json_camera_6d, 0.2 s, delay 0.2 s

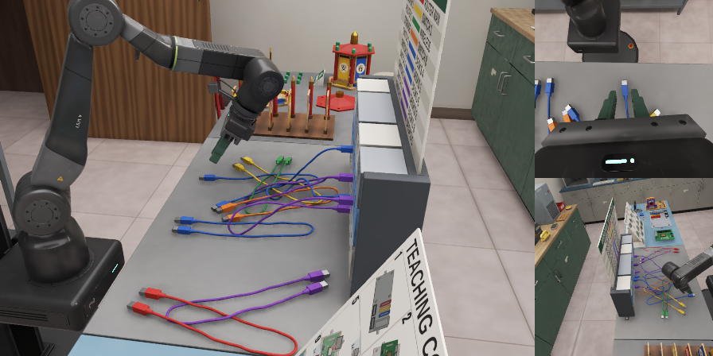R -125 -57 1182, -53 74 43, 4 -48 88, 27. Base. Camera 591, 0 -88 -48
{"arm": {"position": [-0.125, -0.057, 1.182], "rotation": [-0.849, -0.477, -0.226, 0.037, -0.480, 0.876], "gripper": 0.027}, "base": [0.000, 0.000, 0.000]}

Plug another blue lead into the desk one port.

{"arm": {"position": [-0.129, -0.038, 1.194], "rotation": [-0.837, -0.486, -0.250, 0.019, -0.483, 0.875], "gripper": 0.027}, "base": [0.000, 0.000, 0.000]}
